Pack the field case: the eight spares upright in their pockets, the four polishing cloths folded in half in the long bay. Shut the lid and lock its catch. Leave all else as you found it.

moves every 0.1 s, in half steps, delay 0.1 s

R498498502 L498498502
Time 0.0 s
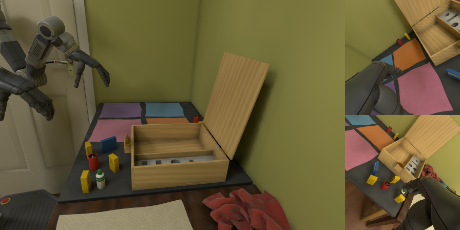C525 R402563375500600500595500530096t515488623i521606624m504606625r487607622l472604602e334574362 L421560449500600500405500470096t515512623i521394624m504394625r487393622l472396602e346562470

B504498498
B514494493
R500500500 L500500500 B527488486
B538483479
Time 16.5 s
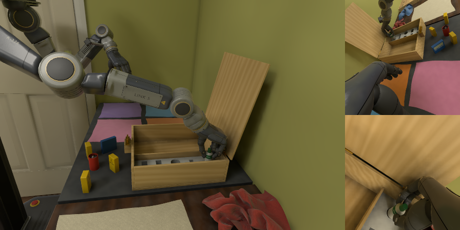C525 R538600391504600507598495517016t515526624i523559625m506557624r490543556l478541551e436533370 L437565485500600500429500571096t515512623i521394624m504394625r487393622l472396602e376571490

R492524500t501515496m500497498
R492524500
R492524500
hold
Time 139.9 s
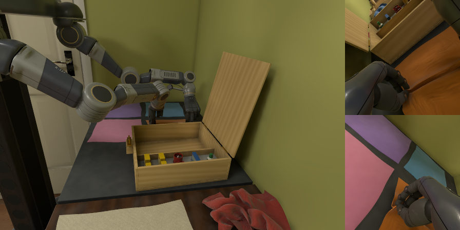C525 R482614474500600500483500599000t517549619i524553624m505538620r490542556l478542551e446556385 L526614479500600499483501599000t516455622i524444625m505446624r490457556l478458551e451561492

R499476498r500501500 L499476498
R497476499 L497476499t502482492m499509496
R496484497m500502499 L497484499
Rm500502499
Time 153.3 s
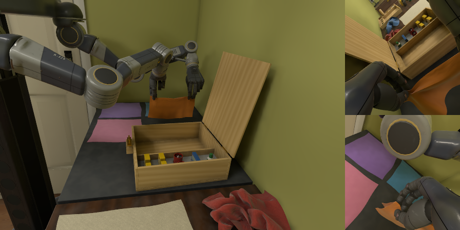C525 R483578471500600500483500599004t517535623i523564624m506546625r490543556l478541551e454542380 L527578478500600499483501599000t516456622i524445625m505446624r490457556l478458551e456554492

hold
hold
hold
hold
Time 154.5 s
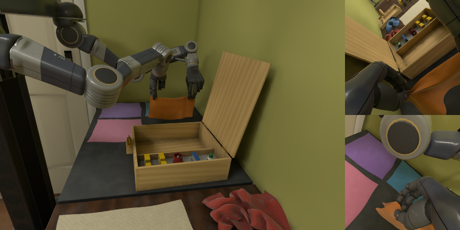C525 R483578471500600500483500599004t517535623i523564624m506546625r490543556l478541551e454542380 L527578478500600499483501599000t516456622i524445625m505446624r490457556l478458551e456554492

hold
hold
hold
hold
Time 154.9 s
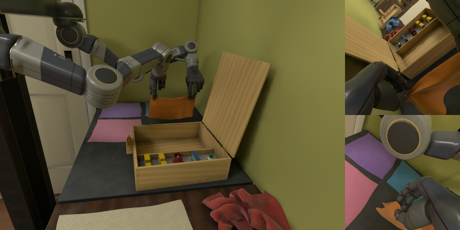C525 R483578471500600500483500599004t517535623i523564624m506546625r490543556l478541551e454542380 L527578478500600499483501599000t516456622i524445625m505446624r490457556l478458551e456554492

hold
hold
R492494489500498500500 L492494489
R486488478 L486488478
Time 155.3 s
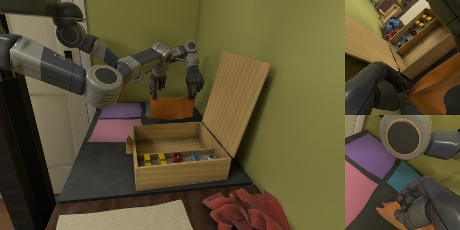C525 R483578471500600500483500599004t517535623i523564624m506546625r490543556l478541551e454542380 L527578478500600499483501599000t516456622i524445625m505446624r490457556l478458551e456554492

R480482466 L481480467502498499500
R475480457500498500500 L476476458
R473478453 L472476456500498500500
R474476455500498500500e498502458 L475476457500496500500
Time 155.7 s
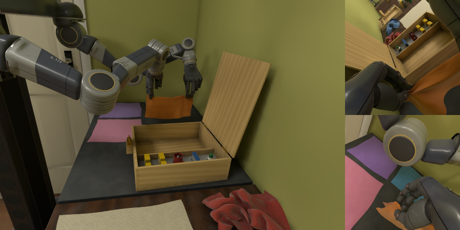C525 R479574463500600500482500598004t517535623i523564624m506546625r490543556l478541551e453544374 L522574470501600500482500598000t516456622i524445625m505446624r490457556l478458551e455557489

R474478455500496500500e497500459 L475478457
R476480454e495504460 L478478453
R483484450e493506461 L486484451
R491488448 L495488448501498502500
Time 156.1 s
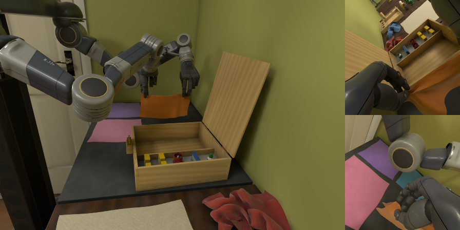C525 R474570454501600500480500598004t517535623i523564624m506546625r490543556l478541551e452545364 L518569461501600500480500598000t516456622i524445625m505446624r490457556l478458551e453560484

R501492445 L503494446
R507496444 L508498446
R510498445t499506498 L508498446
R508500446 L509498448499500498500
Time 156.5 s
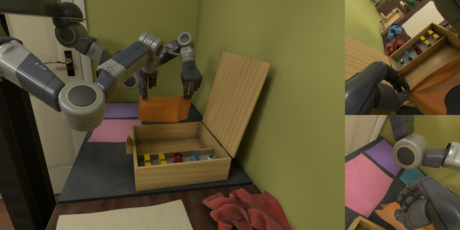C525 R475568442501600500480500598004t517535623i523564624m506546625r490543556l478541551e450547355 L519568449500600501479499598000t516456622i524445625m505446624r490457556l478458551e454559479

R508500446 L509500448
R509504448 L508504451
R507520458e486508473 L506520461
R503536471498498501500 L503538476
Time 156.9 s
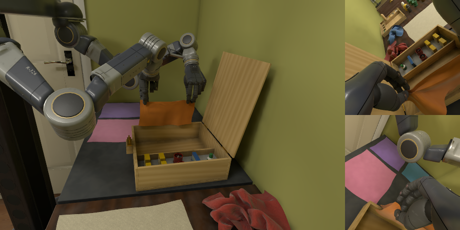C525 R477569430501600500480500598004t517535623i523564624m506546625r490543556l478541551e446549348 L521569438500600500479500598000t516456622i524445625m505446624r490457556l478458551e455558474

R501546488 L500548491
R499550503500500500500 L497550504
R496552514 L496550514
R494548519 L494546519
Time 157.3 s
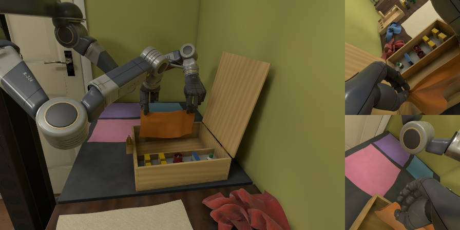C525 R478580428500600500479500598004t517535623i523564624m506546625r490543556l478541551e443553346 L522580437500600500479500598000t516456622i524445625m505446624r490457556l478458551e453561473

R494538519 L494536519
R494526514 L494524514
R495512507 L495510507
L496502502
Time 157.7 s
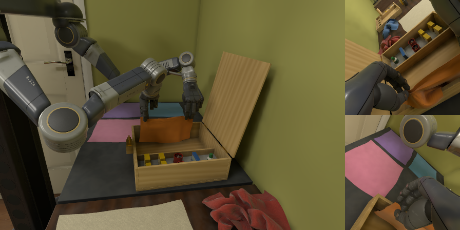C525 R477588432500600500479500598004t517535623i523564624m506546625r490543556l478541551e441557348 L521587440500600500479500598000t516456622i524445625m505447624r490457556l478458551e449565475

hold
hold
hold
hold
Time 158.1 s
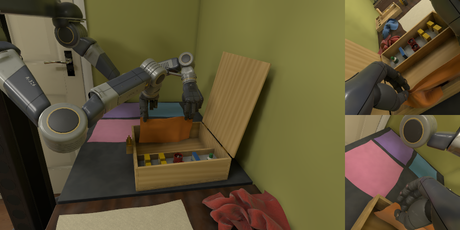C525 R477588432500600500479500598004t517535623i523564624m506546625r490543556l478541551e441558348 L521588440500600500479500598000t516456622i524445625m505447624r490457556l478458551e449566475

L498498501
R497500499
hold
L500498500
hold
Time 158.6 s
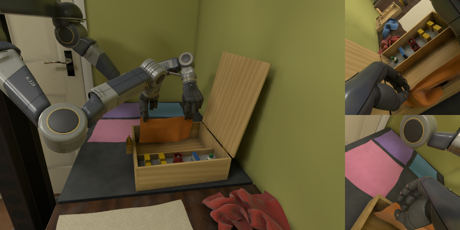C525 R477588432500600500479500598004t517535623i523564624m506546625r490543556l478541551e441558348 L521588440500600500479500598000t516456622i524445625m505447624r490457556l478458551e449566475

L498498501
hold
hold
hold
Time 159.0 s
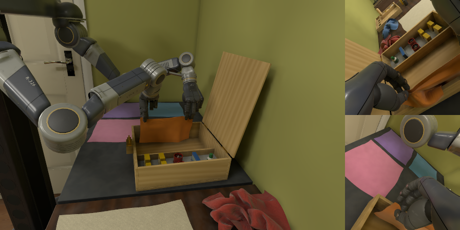C525 R477588432500600500479500598004t517535623i523564624m506546625r490543556l478541551e441558348 L521587440500600500479500598000t516456622i524445625m505447624r490457556l478458551e449565475

hold
hold
hold
hold
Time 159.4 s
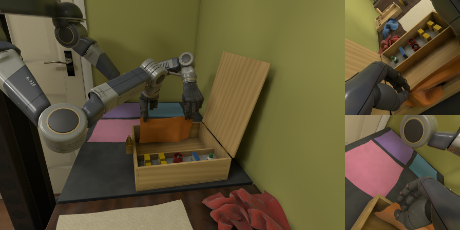C525 R477588432500600500479500598004t517535623i523564624m506546625r490543556l478541551e441558348 L521587440500600500479500598000t516456622i524445625m505447624r490457556l478458551e449565475

hold
R500504496 L498504496
R500508491 L500510491
R501514484 L502516486
R501516477e490502485 L501516481
R504514473 L502514474
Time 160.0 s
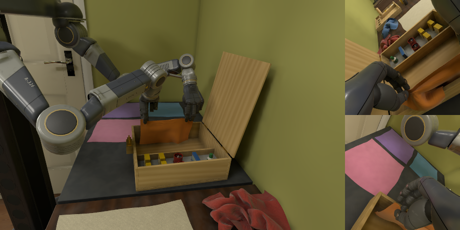C525 R477590430500600500479500598004t517535623i523564624m506546625r490543556l478541551e440559347 L522590439500600500479500598000t516456622i524445625m505447624r490457556l478458551e449566475

R506510472 L503510471
R503510471 L504508473
R503508471 L504508473
R504510473 L504510473
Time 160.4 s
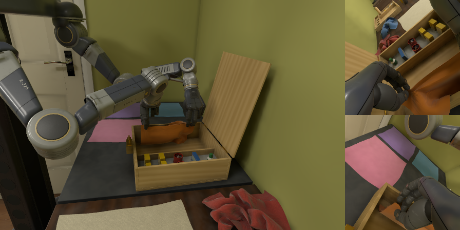C525 R479593424500600500480500598004t517535623i523564624m506546625r490543556l478541551e437559344 L523593433500600500479500598000t516456622i524445625m505447624r490457556l478458551e449565472

R504514473 L504512473
R502516474 L503514476
R502516474 L503516476
R503516476 L504518478
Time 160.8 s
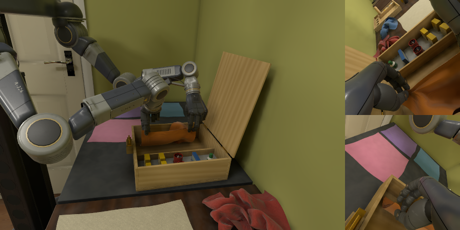C525 R480596418500600500479500598004t517535623i523564624m506546625r490543556l478541551e434561342 L524596427500600500479500598000t516456622i524445625m505447624r490457556l478458551e450564470

R503518476 L502516478
R502518478 L502516478
R502520478 L502518478
R502522478 L503520480
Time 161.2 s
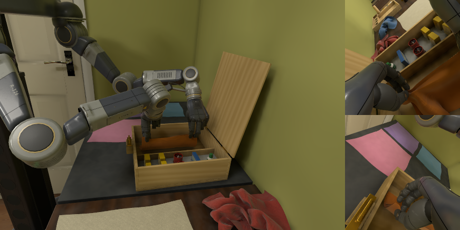C525 R481600413500600500479500598004t517535623i523564624m506546625r490543556l478541551e432563340 L525600422500600500479500598000t516456622i524445625m505447624r490457556l478458551e450563468

R503522480 L501522481
R502522483 L502522483
R502524483e495502494 L502524486
R502526486e495502494 L502524486
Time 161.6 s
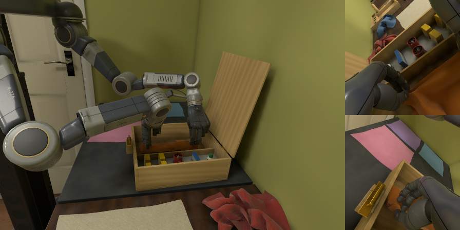C525 R482605408500600500479500598004t517535623i523564624m506546625r490543556l478541551e430564339 L526605417500600500479500598000t516456622i524445625m505447624r490457556l478458551e451562465

R501524488 L501524488
R498520492 L500518491
R499514494 L498514496
R498508496 Lt502481491i497513495
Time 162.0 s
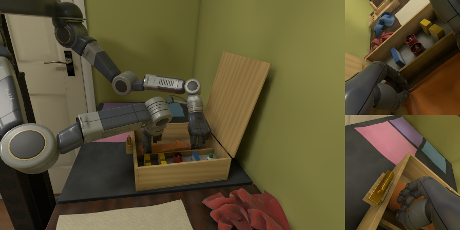C525 R482610405500600500479500598004t517535623i523564624m506546625r490543556l478541551e428565338 L527610415500600500479500598000t516456622i524445625m505447624r490457556l478458551e451561464

L497508499
hold
hold
hold
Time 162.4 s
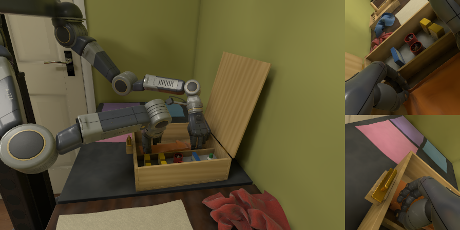C525 R482611405500600500479500598004t517535623i523564624m506546625r490543556l478541551e428565338 L527611415501600499479501598000t516456622i523445625m505447624r490457556l478458551e451561464

hold
L496502502
Rt499503499m500501499r500499502l500499501 L495500507t501488495i499508496m500504497r500501502l501500501
Rt499497500i500501501m500511500r500499503l501499503 L494498510t500503500i500498499m501495500r500502505l501502505
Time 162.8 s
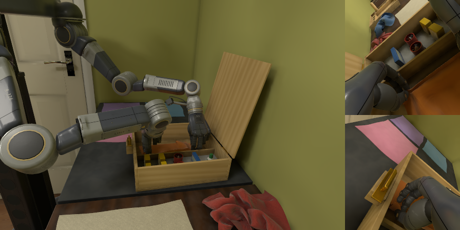C525 R482611405500600500479500598004t517535623i523564624m506546625r490543556l478541551e428565338 L527611415501600499479501598000t516456622i523445625m505447624r490457556l478458551e451562464

Rt498493501m500518500r500498508l501498507 L497496511t499513502i500492500m501489501r500504507l500501506
Rt498492501m500518500r500499505l501499505 Lt499516502i500491500m501489501r500502507l501502507
Rm500511500 Lr500501505
Rm500504500r500500502l500500502 Lt500506500i500497500
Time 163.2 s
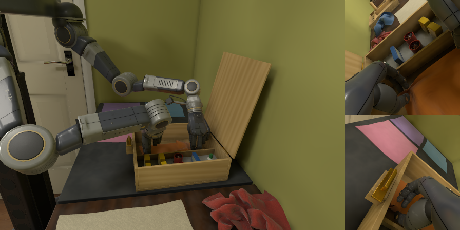C525 R482611405500600500479500598018t515530624i523565625m507562625r490541562l479539557e428566338 L526611416500600500479500598012t515465624i523439625m506438625r490460563l478460557e451562465

Lt500501500m500498501r500500502l500500501
Rr500500502
Rr500500502l501500501
hold
Rt500500501
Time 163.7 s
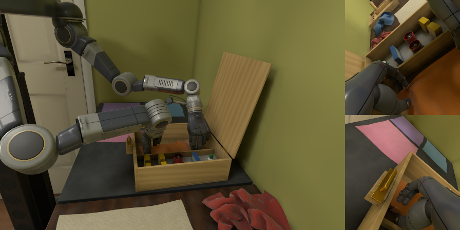C525 R482611405500600500479500598022t515528624i523565625m507566625r490541565l479539559e428566338 L526611416500600500479500598021t515471624i524435625m506436625r490460566l479461559e451562465

hold
hold
R499500503
hold
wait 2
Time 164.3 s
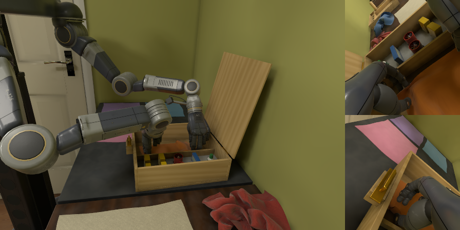C525 R483612405500600500479500598022t515528625i523565625m507566625r490541566l479539559e428566338 L526611416500600500479500598021t515471624i524435625m506435625r490460566l479461559e451562465

hold
R496486502 L495486503
R496470502 L493472504
R499454503 L491458505
R497444504 L487448505m500501500
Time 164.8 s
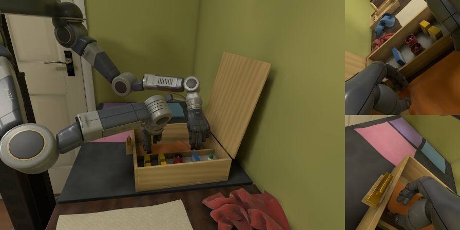C525 R483607405500600500480500598022t515528625i523565625m507566625r490541566l479539559e428565338 L526607417500600500479500598021t515471624i524435625m506435626r490460566l479461559e450563465

R493440508 L484444508
R489440513e517478493 L481446515
R483446523 L477450521
R476450528 L475452525
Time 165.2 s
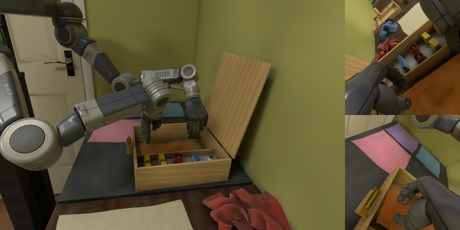C525 R481595407501600500480500598022t515528625i523565625m507566625r490541566l479539559e431561337 L522595419501600500479500598020t515471624i524435625m506436626r490460566l479461559e450564466

R472454533 L473454526
R471458535 L471454527
R469460536 L472456528
R470460534 L474458527
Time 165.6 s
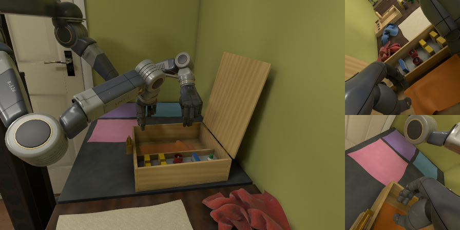C525 R475585415500600500479500598022t515528625i523565625m507566625r490541566l479539559e434559338 L517585425501600500479500598020t515471624i524435625m506436626r490460566l479461559e448566469

R476468528 L477466521
R482476521 L483474516
R489488510 L490486507
R496496502
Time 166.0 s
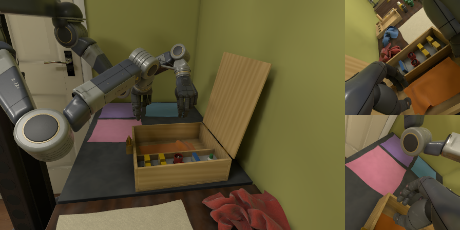C525 R471579420500600500479500598022t515528625i523565625m507566625r490541566l479539559e437557340 L513578429501600500479500598020t515471624i524435625m506436626r490460566l479461559e447567470

hold
hold
hold
Lt500504501i500494502m500503497
Lt500517503i498481503m499515485
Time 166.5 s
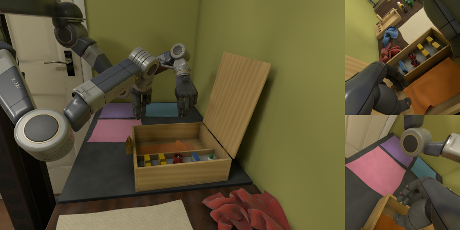C525 R471579420500600500479500598022t515528625i523565625m507566625r490541566l479539559e437557340 L512578429500600500479500598020t515471624i524435625m506436626r490460566l479461559e447567471

Lt500531501i496468501m499519468
Lt500535498i495466497m500516458
Lt500526496i494477495m501507468
Li495490497
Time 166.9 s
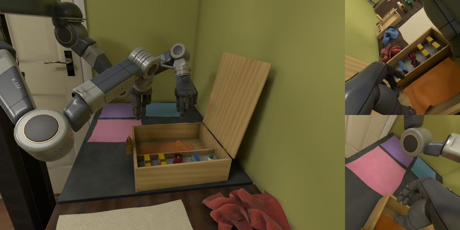C525 R471579420500600500479500598022t515528625i523565625m507566625r490541566l479539559e437557340 L512578429500600500479500598053t515498626i520405627m505456594r490460566l479461559e448567470

Lm500501494
Lm500499495
hold
Lm500499498
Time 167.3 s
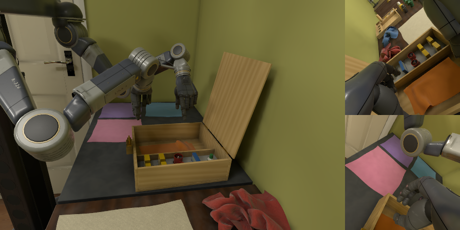C525 R471579420500600500479500598022t515528625i523565625m507566625r490541566l479539559e437557340 L513578429500600500479500598071t515512623i515395624m506457576r490460566l479461559e448567471

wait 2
Rt500498500i500503501m500499500
Rt500489502i499514503m499490494
Rt500475501i497528502m498482477
Rt500466499i496534499m499481461
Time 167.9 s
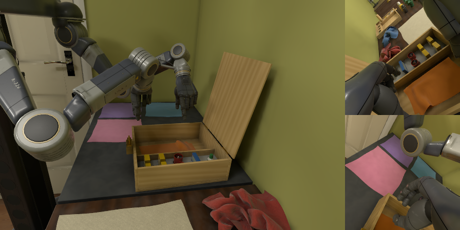C525 R471579420500600500479500598029t515522626i523573627m506560621r490541566l479539559e437557340 L512578429500600500479500598071t515512623i515395624m506456574r490460566l479461559e448567471

Rt500470497i494527496m501489461
Ri494514496m501495476
hold
Rm500499494
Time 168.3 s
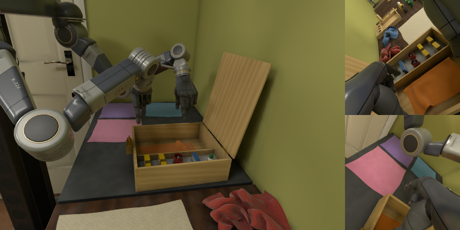C525 R471579420500600500479500598069t515490623i516605624m506544579r490541566l479539559e437557340 L512578429500600500479500598071t515512623i515395624m506456574r490460566l479461559e448567471

Ri500501500
hold
hold
hold
hold
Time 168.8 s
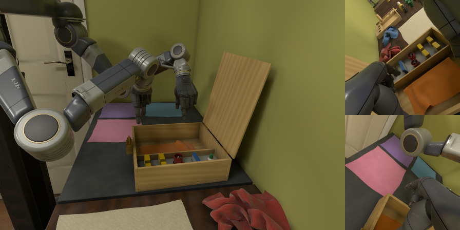C525 R471579420500600500479500598071t515488623i515606624m506543574r490541566l479539559e437557340 L512578429500600500479500598071t515512623i515395624m506456574r490460566l479461559e448567471

R487498514t500513502i499492502 L489498513t500487502i500513502
R475498526t500517502i499488502e503500505 L478498527500502500500t500483502i499516502
R461500541500502500500i500489501e506500511 L466500543t500484501i500515501
R453498552t500509500i500488500 L457500552t500498500i500499500
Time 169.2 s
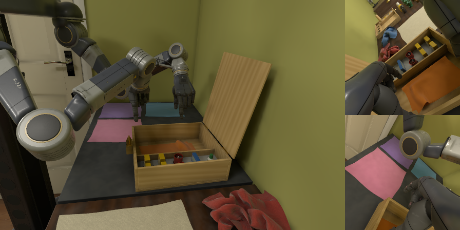C525 R468579424500600500480500598053t515501625i515596626m506543574r490541566l479539559e437557340 L510578433500600500480500598052t515499625i515408626m506456574r490460566l479461559e446568472

R448498556500502500500t500503500i500496500 L455498557500502500500t500496500i500505500m500500499r500500499l500500499
R448500556t500502500i500496500 L455498557t500497500i500502500m501500500r499500500l501500500
R450500556500502500500t500502500 L456500555501502502500t500496500i500502500m500500501
R450498556t501508500i501493500m500500498r500500499l500500499 L456500555t500501500m500500501l500500501
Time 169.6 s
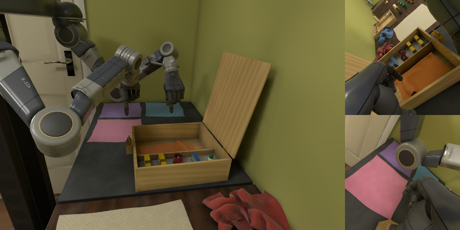C525 R457579436500600500481500598044t515506625i515589626m506543574r490541566l479539559e439558345 L500578445501600500481500598045t515494625i515412626m506456574r490460566l479461559e440574476

R450498556500502500500t500499500i500499500m500501500r500499500l500500501 L455500555499502503500t500496500i500505500m500500499r500500499l500500499e476516531
R450500556t500506500i500493500m500500499r500500499l500500499 L453502556t501489500i501513500m500500497r501500497l500500497e471514549
R446506553502502499500t500497500i500501500m500500501r500500501l500500501 L452508550500502500500t501484499i501516499e464516557
R444514548 L447518541500504500500t500502500i500498500m500500501r500500501l500500501e457518552
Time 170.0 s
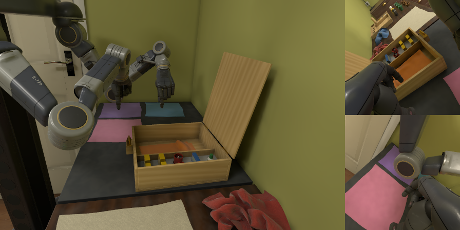C525 R446579448500600499482501598038t515510625i515584626m506544573r490540565l479539559e442559354 L490579457500600500482500598035t515487625i515420626m506456573r490460564l479461558e434578484

R443524537500502500500 L443528530i499491500l500500502e448522534
R442534528500504500500 L443536521501504502500t499510500e443524516
R442540523502504499500 L445540515500504500500e439524505
R441540522502504499500 L444540514500504500500e438522499
